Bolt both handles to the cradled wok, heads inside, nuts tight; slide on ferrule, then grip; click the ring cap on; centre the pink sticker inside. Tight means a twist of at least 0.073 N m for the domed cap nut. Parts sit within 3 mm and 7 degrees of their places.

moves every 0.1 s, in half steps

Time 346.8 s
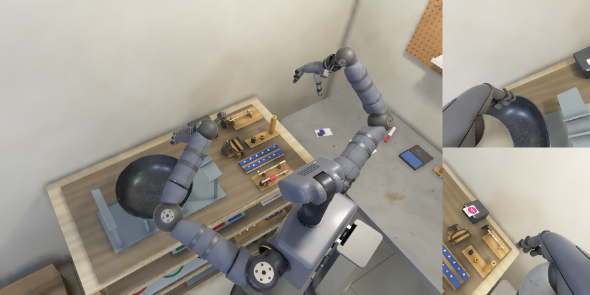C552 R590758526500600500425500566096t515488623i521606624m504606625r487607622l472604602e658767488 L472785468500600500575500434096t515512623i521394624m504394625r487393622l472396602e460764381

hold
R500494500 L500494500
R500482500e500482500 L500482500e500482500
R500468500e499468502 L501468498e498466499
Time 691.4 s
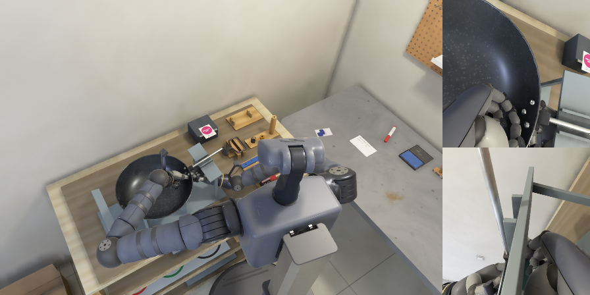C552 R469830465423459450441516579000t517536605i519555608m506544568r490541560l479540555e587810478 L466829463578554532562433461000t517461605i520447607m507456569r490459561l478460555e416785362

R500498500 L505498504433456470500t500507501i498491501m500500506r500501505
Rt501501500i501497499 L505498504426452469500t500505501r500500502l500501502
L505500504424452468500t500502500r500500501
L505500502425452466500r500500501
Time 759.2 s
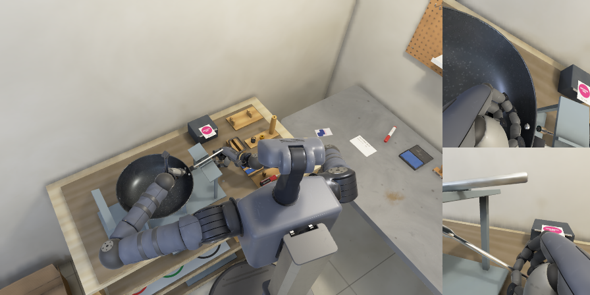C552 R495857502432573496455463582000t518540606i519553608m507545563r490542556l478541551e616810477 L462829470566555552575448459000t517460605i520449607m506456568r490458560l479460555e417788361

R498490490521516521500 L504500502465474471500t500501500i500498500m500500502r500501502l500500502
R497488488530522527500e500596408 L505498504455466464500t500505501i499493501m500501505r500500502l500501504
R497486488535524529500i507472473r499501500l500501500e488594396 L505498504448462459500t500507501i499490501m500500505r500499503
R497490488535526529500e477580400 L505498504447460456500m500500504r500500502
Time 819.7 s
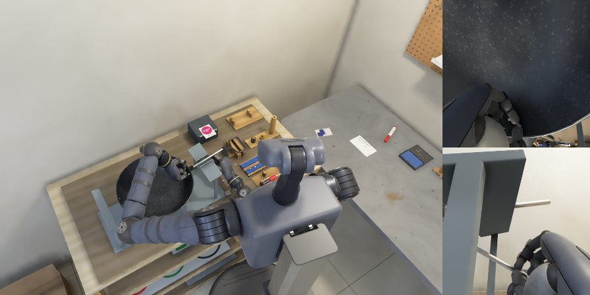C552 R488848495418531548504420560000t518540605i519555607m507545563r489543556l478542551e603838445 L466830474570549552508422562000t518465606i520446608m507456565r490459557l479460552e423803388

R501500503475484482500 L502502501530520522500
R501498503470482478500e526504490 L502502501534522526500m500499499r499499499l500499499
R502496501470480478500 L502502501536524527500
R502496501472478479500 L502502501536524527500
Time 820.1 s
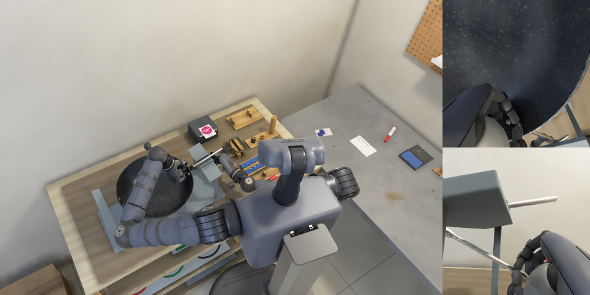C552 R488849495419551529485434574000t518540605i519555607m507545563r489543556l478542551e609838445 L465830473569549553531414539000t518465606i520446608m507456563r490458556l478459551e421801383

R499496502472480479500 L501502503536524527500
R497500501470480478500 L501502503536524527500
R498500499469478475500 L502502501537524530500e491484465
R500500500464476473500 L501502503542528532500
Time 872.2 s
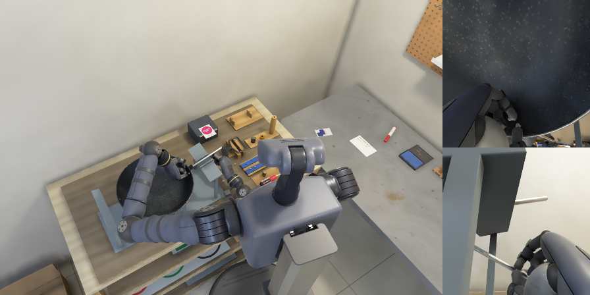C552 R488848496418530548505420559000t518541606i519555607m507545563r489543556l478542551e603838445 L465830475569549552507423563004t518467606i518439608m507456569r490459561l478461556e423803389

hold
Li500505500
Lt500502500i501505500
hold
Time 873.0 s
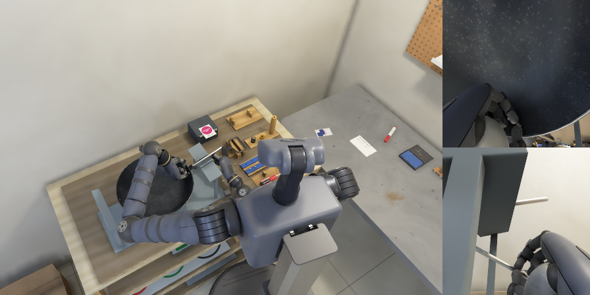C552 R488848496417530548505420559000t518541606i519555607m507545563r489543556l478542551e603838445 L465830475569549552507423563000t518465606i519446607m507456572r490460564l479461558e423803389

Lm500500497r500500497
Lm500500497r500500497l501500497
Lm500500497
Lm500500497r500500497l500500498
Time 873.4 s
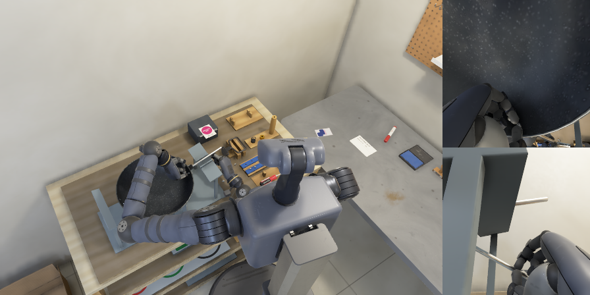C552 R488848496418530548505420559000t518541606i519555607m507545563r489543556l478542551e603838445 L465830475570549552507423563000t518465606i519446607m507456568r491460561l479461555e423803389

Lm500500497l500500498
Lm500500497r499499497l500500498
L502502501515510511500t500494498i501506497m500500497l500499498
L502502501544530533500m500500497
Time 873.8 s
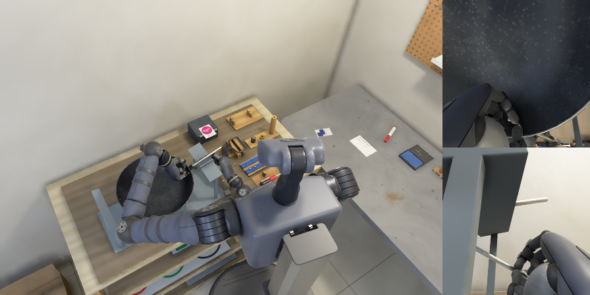C552 R488848496417530548505420559000t518541606i519555607m507545563r489543556l478542551e603838445 L465830475569549553515419556000t518465606i519446607m507456565r490459558l479460553e423803388

L500502500566544549500t500493497i501507497m500499498r500499499l500499499
L500502500573550557500r500499499l500499499e481478435
L499502502575550558500
R500500500 L501502503574548555500
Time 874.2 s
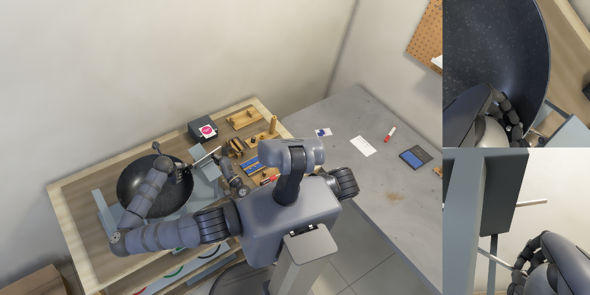C552 R488848496418530548505420559000t518541606i519555607m507545563r489543556l478542551e603838445 L464831475568549554561421496000t518465606i519446608m507455563r490458557l478459552e420799375

L501500503559540544500i501506497r500499499
L504496502531522523500
L504498502510506507500
Lt500497500i501505497
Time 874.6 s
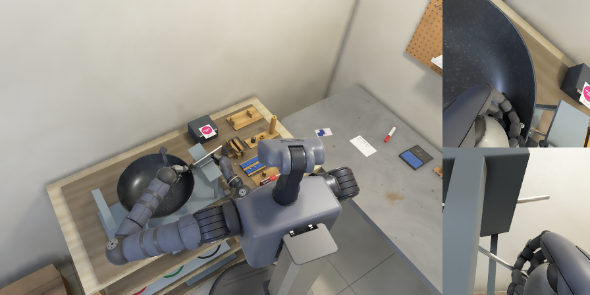C552 R488848496418530548506420559000t518541606i519555607m507545563r489543556l478542551e602838445 L465831475568549554570435471000t518460604i519448607m507455563r490458556l478459551e419796367

Lt500497499i501506496r500499500
hold
Li501505497
L500498500t500501500i500500498m500500502r500501502l501501502
L498496499t500506502i499494500m499501507r500502507l501502505
Lt500507502i499492500m500503507r500502508l501502507
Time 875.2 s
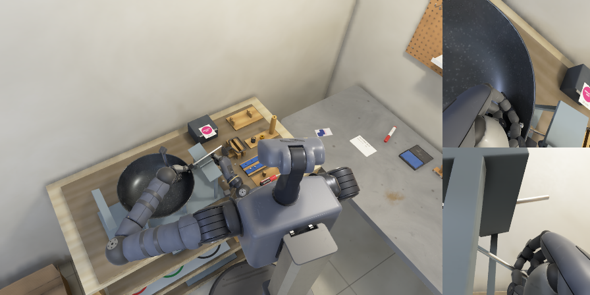C552 R488848496418530548505420559000t518541606i519555607m507545563r489543556l478542551e603838445 L465830475568548555570434471000t518462605i519445607m506456567r490459561l479460555e419796367

Lt500506502i499493501m500500504
L500502500m500500502r500501503l500500503
Lm500500502r500500502
Lm500501504r500500502l500500501
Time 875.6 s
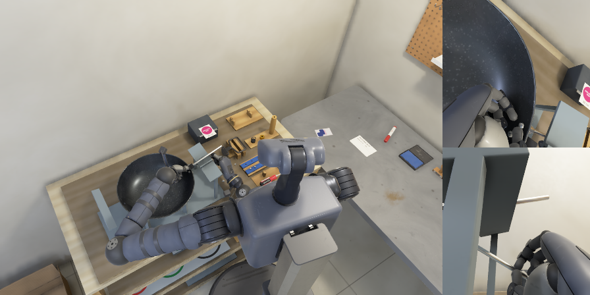C552 R488848496418530548505420559000t518541606i519555607m507545563r489543556l478542551e602838445 L464831475568549555570434471003t518466606i518439608m507457571r490459565l479461559e419796367

Lm500500502
Lm500500502
Lm500499501
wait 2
R501496503503500499500 L501498503
R499494506503498497500 L500496504
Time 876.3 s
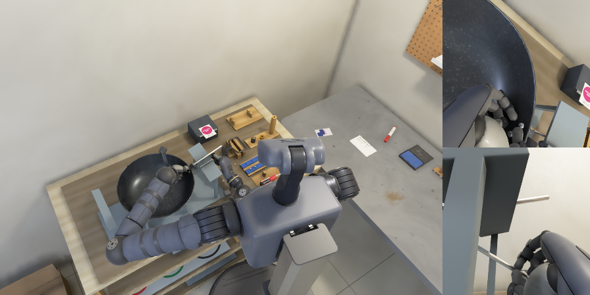C552 R488847496418530548505419559000t518541606i519555607m507545563r489543556l478542551e603838445 L465831475568549555570434471004t518467606i518439608m507456574r490459566l479461560e419796367

R499496506503498499500 L502498505
hold
L504500502
hold
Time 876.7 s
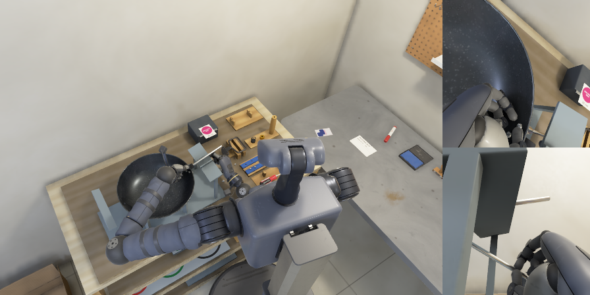C552 R487847497417529548504418558000t518541606i519555607m507545563r489543556l478542551e603838446 L465830475568549555570434471004t518467606i518439607m507456574r490459566l479461560e419797368

hold
L504500502499498502500
L504500502498496505500i500500501
hold
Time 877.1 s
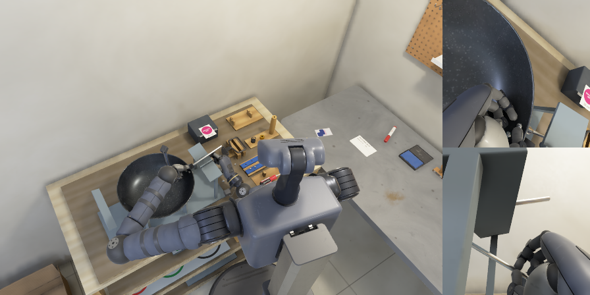C552 R487847497417529548504419558000t518541606i519555607m507545563r489543556l478542551e603838446 L465830476566551556572436473004t518467606i518439608m507456574r490459566l479461560e419797369

hold
Lt500496500i500504500
Li500505500
Li501505500
Lt500502500i500505500
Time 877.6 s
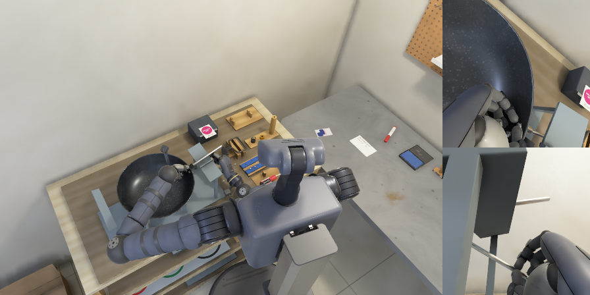C552 R487847497417529548504419558000t518541606i519555607m507545563r489543556l478542551e603838446 L465830475566551556572436473000t517464606i519444608m507456574r490459566l479461560e419797369

L503504503500500500500i500505500
Lt500501500i500500499
Lt500497499i500501499m500500499r500500499l500500499
Lt501495498i501502498m500500497r500500497l501500497
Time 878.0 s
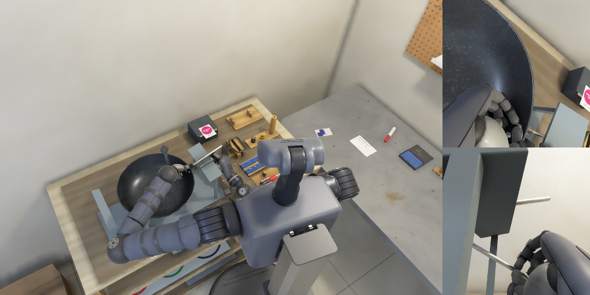C552 R487847497417529548504419558000t518541606i519555607m507545563r489543556l478542551e603838446 L465830476566551556572436473000t517465606i519446607m507456574r490459566l479461560e419798369

hold
Lt501496499i501504499m500500497r500500497l501500497
Lm500500497r500500497l500500497
Lm500500497
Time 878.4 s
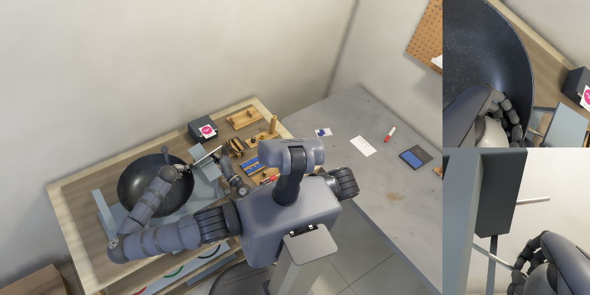C552 R487847497417529548504418558000t518541606i519555607m507545563r489543556l478542551e603838446 L465830476566551556572436473000t518465606i520446607m507456570r490460562l479461556e419797369

Lm500500497r500500497l500500498
Lt500495498m500500497l500499498
Lm500500497r499500497l500499498
Li500504498m500500497l500499498
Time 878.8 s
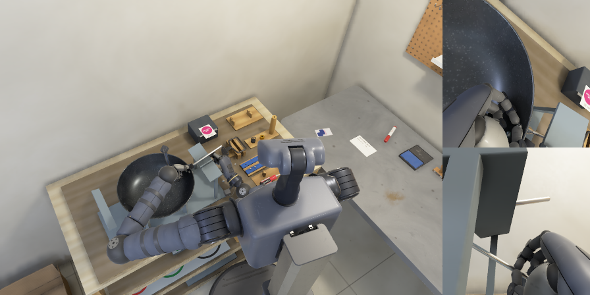C552 R487847497417529548504419558000t518541606i519555607m507545563r489543556l478542551e603838446 L465830476566551556572436473000t518465606i520446607m507456566r490460559l479460553e419797369

Lt501492497i501506497r500499498
Lt501492496m500499498l500499499
Li501507496r500499499
Lt501492496r500499499l500499499
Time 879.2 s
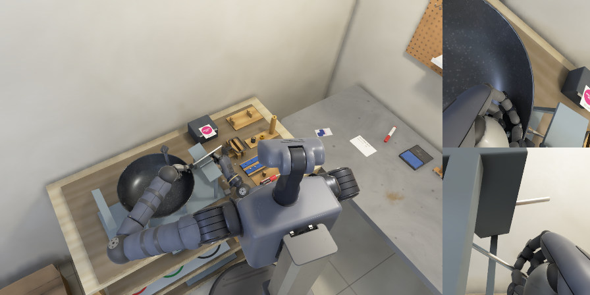C552 R487847497417529548504419558000t518541606i519555607m507545563r489543556l478542551e603838446 L465830476566551556572436473000t517465606i520447607m507455563r490459557l478459552e419797369

Li500507497
L504502502i501505498r500499499
R502500501498500499500
R501500503487492490500
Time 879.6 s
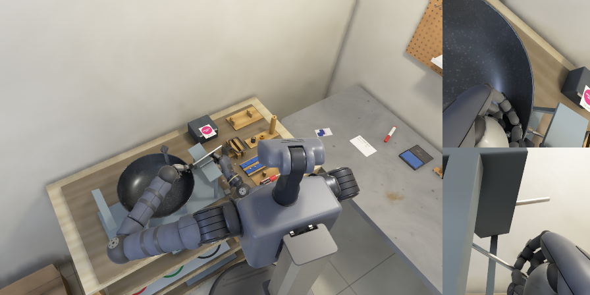C552 R487847497417530548504419558000t518541606i519555607m507545563r489543556l478542551e603838446 L464830476566551556572436473000t517465606i519448606m507455563r490458556l478458551e419797369

R501500503476484480500
R503500503470482478500e528500495
R501498503470480478500
R499496502472480479500e528462565
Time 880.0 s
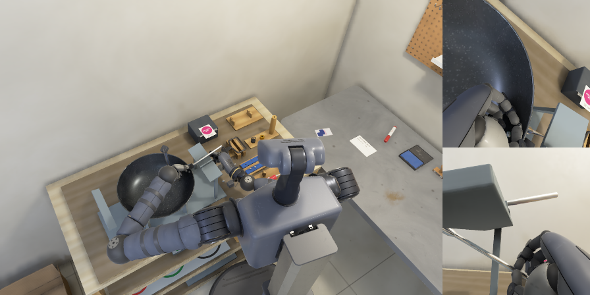C552 R487848497418550529484433572000t518541606i519555607m507545563r489543556l478542551e608837447 L465830476566551556572436473000t517465606i519448606m507455563r490458556l478458551e419797369

R499496502470480478500e526430608
R500500500469478477500e520408621 Lt501493497i501503500r499499500
R500502500467478476500e508394618
R499500502464476473500 Li500503500
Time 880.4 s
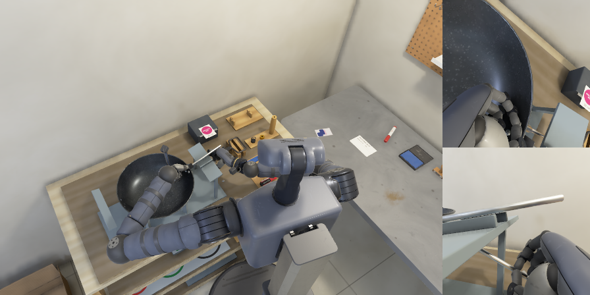C552 R487848496426567504463454581000t518541606i519555607m507545563r489543556l478542551e612819470 L464830476566551556572436473000t518462606i521451604m507455563r490457556l478458551e419797369

R499500502461474469500 Li499504500
R499500502461474469500 Lt500496498i499502500
R499498502468478474500 Lt500497499i500501501m500500502r500501502l501501502
R499496502474484480500e454380547 Lt500496499m500500503
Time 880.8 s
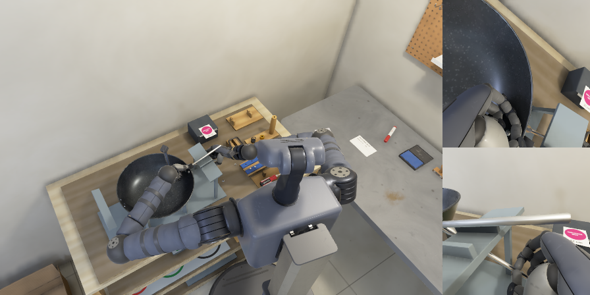C552 R488849495443577473442485580000t518541606i519555607m507545563r489543556l478542551e607792488 L464830476566551556572436473000t518462605i520451605m507455563r490457557l478459551e419797369

R500498500477486483500 Li500502500
R499498497477486483500 Lt500495498
R499500497479484484500
R500496504486490487500 Lt500496499i500501501l500500501
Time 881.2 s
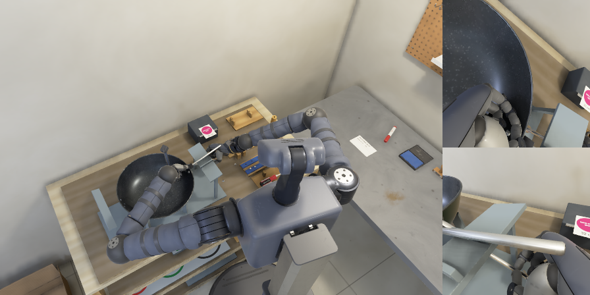C552 R488849494456577454432506574000t518541606i519555607m507545563r489543556l478542551e592767493 L464830476566551556572436473000t517462606i520451605m507455566r490458558l479459553e419797369

Lm500501501r500500501
R502500501 Lm500501502
Lt501496498i500502500r500501501l501500501
Lr500501501
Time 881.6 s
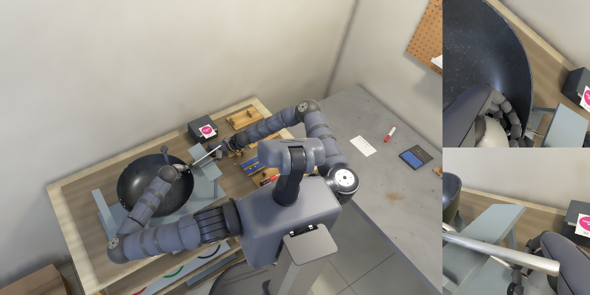C552 R488849494459577452432509573000t518541606i519555607m507545563r489543556l478542551e586759492 L464830476566551556572436473000t517462606i520450606m507456567r490458559l478459554e419797369

R500500500
hold
L505502502t500497498i500501500m500500501r500500501l500500501
L504502502t500500499i499495501m499500502r500500502l500500502
Lt500504500i498490502m500502504r500501505
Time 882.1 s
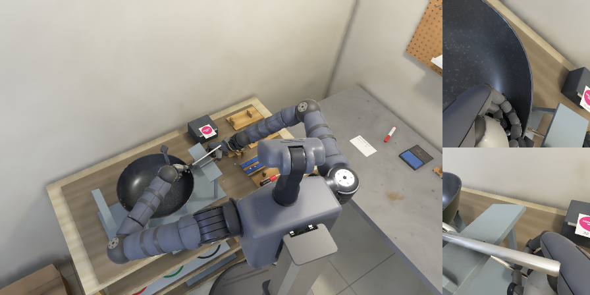C552 R488848494459578452432509573000t518541606i519555607m507545563r489543556l478542551e586759492 L464830476566551556572436473000t517462606i520450605m507457568r490459561l478460555e419797369

Lt500505501i498489503m500501504r500501505l500500502
Li498490503r500501503
Li499492503m500499502r500500502l500500502
Li499496501
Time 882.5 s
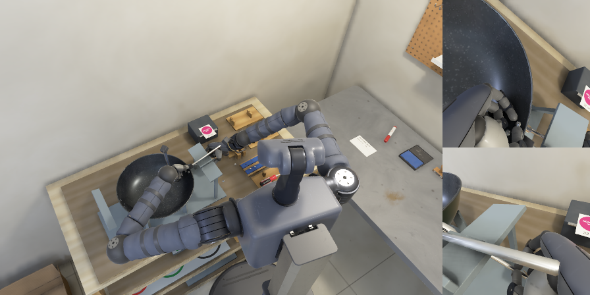C552 R488848494459578452432509573000t518541606i519555607m507545563r489543556l478542551e586759492 L464830476566551556572436473003t517466606i518439607m507457573r490460566l478460558e419797369

Lm499499502
Ll500501501
L502500501i500499501
R503502503 Lt500502501
R506502505 L500500500l501501501
R506504505 L498498499t500498499i500502499r500500499l501500500
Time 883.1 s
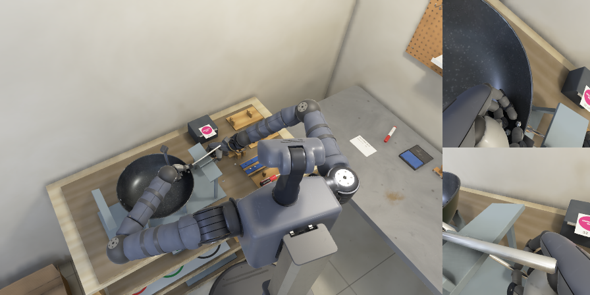C552 R489849495459578452432509573000t518541606i519555607m507545563r489543556l478542551e586759492 L464830475566551556572436473005t517467606i518438608m506457574r490460567l478461559e419797368

R508504506 L499498497t501494498i501505498m500500497r500500497l501500498
R510506507 L497498497t501492496i501508496
R514506508 L495496496t500502501i500500501m500500501r500500501l500500501
R514508508 L495496496i499497502r500500502
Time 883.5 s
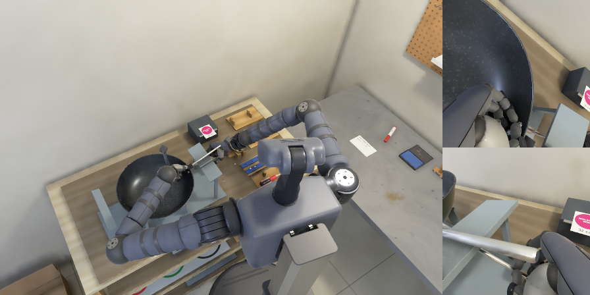C552 R491850496459578452432509573000t518541606i519555607m507545563r489543556l478542551e587759492 L464830475566551556572436473000t518461604i519443606m506457572r490460564l479461558e419796368

R509506509 L497496497
R505504504
R502500501
hold
